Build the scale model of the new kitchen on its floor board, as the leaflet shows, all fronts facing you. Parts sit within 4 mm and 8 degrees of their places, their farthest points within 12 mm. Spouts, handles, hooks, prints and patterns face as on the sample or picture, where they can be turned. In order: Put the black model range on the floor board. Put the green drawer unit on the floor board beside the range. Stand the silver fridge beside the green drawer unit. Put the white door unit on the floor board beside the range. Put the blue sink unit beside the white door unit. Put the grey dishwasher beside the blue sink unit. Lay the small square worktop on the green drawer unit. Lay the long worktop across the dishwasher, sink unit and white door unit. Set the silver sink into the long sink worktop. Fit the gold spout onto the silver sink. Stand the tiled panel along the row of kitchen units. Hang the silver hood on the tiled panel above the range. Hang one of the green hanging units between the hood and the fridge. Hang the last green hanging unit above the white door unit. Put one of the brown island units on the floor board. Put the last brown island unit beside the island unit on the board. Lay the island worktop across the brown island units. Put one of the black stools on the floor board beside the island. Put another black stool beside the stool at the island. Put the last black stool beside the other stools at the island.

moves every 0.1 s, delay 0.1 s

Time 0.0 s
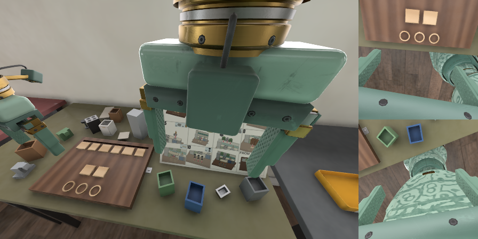C538 R506536274500600500596499471110e577493265 L415559299500600500596500470110e389484235 E516538

hold
R500498499 L500498499
R500494499e500494497 L500494499e499495499
R500488498e499487495 L500488499e498489499
R500483498501500500500e499481493 L500483499e497483500
R499479498e499478492 L500479498e497480499
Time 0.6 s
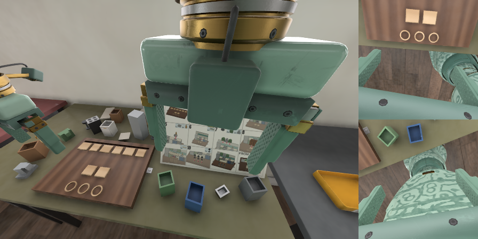C538 R506536275501600500596499471110e577492264 L416558300500600500596500470110e389484236 E516538

R500475499e498476491 L500475499501500500500e498478498
R500474500e498476491 L500474500e498478498
R500477500e498477492 L500477500e498478500
R500479499e498479493 L500479499e497479501
R500479500e499479493 L500479500e497479501
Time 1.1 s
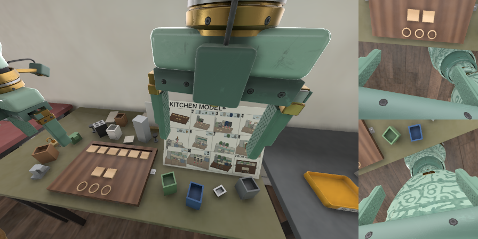C538 R508534280501600500596500471110e578492265 L417557305500600501596500470110e389485241 E516538

R500480500e499479494 L500480500e497479502
R500479500e499479494 L500479500e497479502
R500478500e499478494 L500478499e498479501
R501479500e499478494 L500479499e498478501
R501479499e499478495 L500479500e498478502
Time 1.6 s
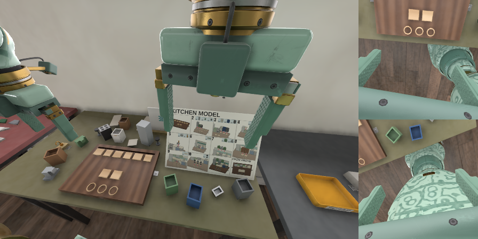C538 R509535284501600500596500471110e578491265 L419557309500600500596500470110e389484245 E516538

R500478500e499478495 L500478500e498478502
R500478500e498478495 L500478500e498478502
R500479500e498478495 L500479500e498478502
R500478500e499478495 L500478500e499478502
R500478500e498478495 L500477500e499479501
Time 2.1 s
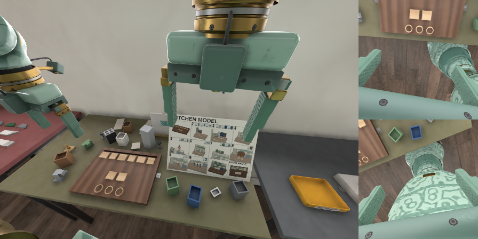C538 R510535287500600500596500471110e579491266 L420558312500600501596500470110e389484249 E516538

R501479500e499479496 L501479500e498480502
R501479500e499479497 L501480500e498480502
R500479500e499479497 L500480500499500500500e499479502
R500480500e499479497 L500479500e499479502
R500483500e499480498 L500482500e497481502
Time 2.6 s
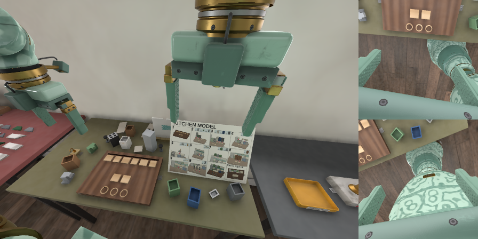C538 R511535290500600500596500471110e579491267 L420558315500600500596500470110e389484253 E516538

R500488500499500500500e500484500 L500488500e496484503
R500493500 L500493500e497491502
hold
hold
hold
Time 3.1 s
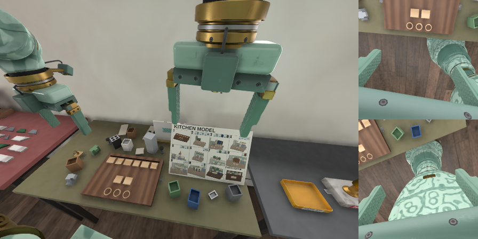C538 R511537291500600499596499471110e579492268 L421560316500600500596499470110e388485255 E516538

hold
hold
R501492499 L500492500e497503498
R503487499 L497485500e492507497
R512490497500502500500 L485485503e484515497
R524499494500505500500 L471489506500501500500e476525499
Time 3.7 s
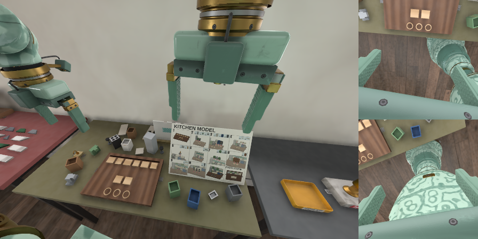C538 R512534291500600500596499470110e580491265 L420556316500600500596500470110e385488254 E516538

R538511491500508500500 L455493512500502500500e474530500
R547521490500510500500 L443496515500503501460e480525500
R553527488500513500500 L436498517500503501500e485521502
R556530486500516500500 L435498516500503501500e488519505
R556531486500518499500 L434499516500503501500e490518510
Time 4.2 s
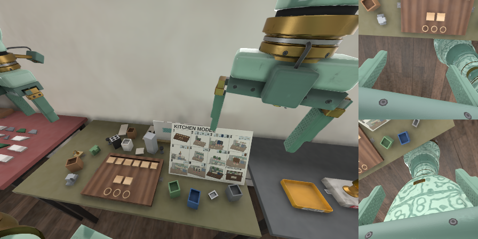C538 R535543286500600500589500453110e604499256 L393553324501600500594499466070e374501254 E516538

R555532487499519499500 L434500516500504502500e491518515
R554532487499520499500 L433501517500504502500e492519520
R555533487500521500500 L434502517500503501500e494519524
R554532487500521500500 L438503516500503502500e496519529
R555533487499521499500 L443504514500502502500
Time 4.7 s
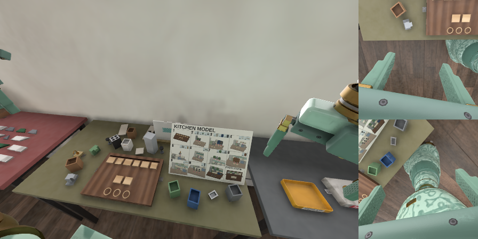C538 R564560279499600500566501425110e626515235 L359553334502600500592498460070e371511266 E516538

R555533487499521499500 L459506509
R555533487500521499500 L474507506500501502500
R554533487500520499500 L488504503
R555534486500519499500
R554534487500518499500 L499499500
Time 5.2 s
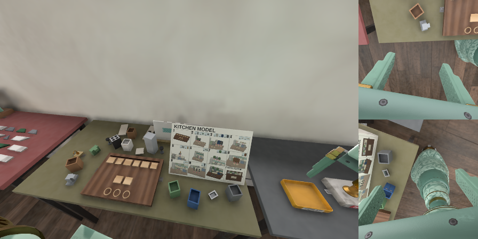C538 R592578272499600500534501406110e634533210 L343556339500600500591500458070e371516274 E516538

R553535487500516499500
R549535488499514499500
R544534490499511499500
R531526493500507498500
R518518496500504498500
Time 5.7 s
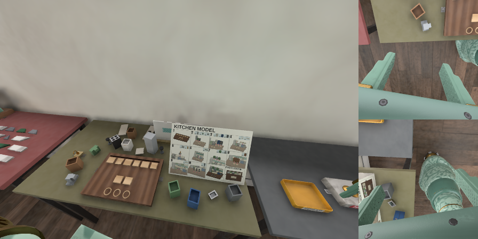C538 R616596266499600500510500400110e632544194 L343556339500600500591500458070e371516274 E516538

R508509498500502499500
hold
R500500500
hold
B500500499
B501502491
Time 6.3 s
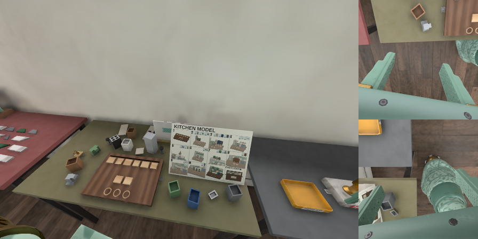C538 R619599265500600500507500400110e632544193 L343556339499600500591500458070e372516274 E516538

B502505476
B503508459
B504510445
B505511436
B506512432
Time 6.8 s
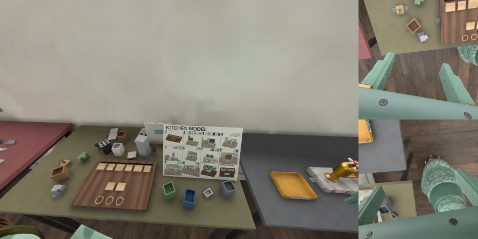C538 R619599265500600500507500400110e631544190 L343556339500600500591500458070e372516277 E516538

B506512433
B505512439
B504510449
B503507463
B502503480
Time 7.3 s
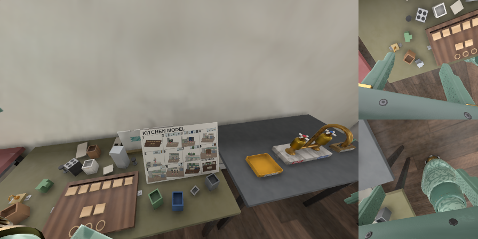C538 R619599265500600500507500400110e632544193 L343556339500600500591500458070e372516274 E516538

hold
hold
hold
hold
hold
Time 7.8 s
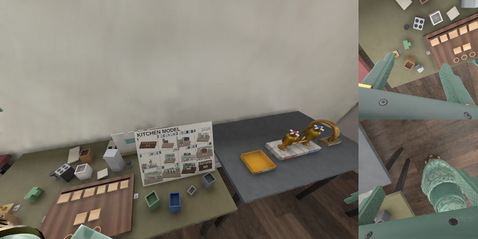C538 R619599265500600500507500400110e632544193 L343556339499600500591500458070e372516274 E516538

hold
hold
hold
hold
L500508500
L500519500
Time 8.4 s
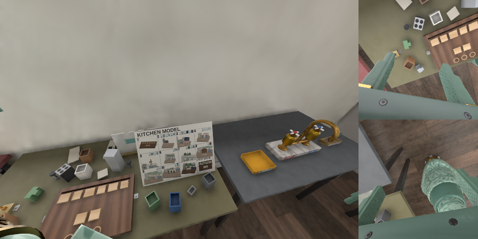C538 R619599265500600500507500400110e632544193 L343556339499600500591501458070e371516273 E516538

L499537499
L499551499
L499561500
L500564500
L500565500
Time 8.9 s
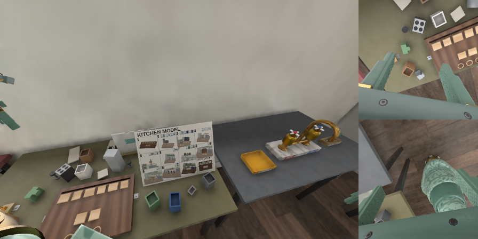C538 R619599265500600500507500400110e632544193 L343581339500600500591500458070e367529270 E516538

L500566499
L499566499
L499566499
L499565499
L499566499
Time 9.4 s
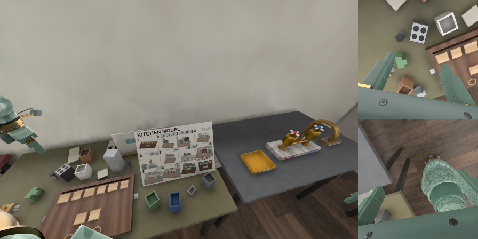C538 R619599265500600500507500400110e632544193 L343616339500600500591500458070e367541275 E516538

L499562499
L500556499
L500542500500500501500
L500526500
L499512500
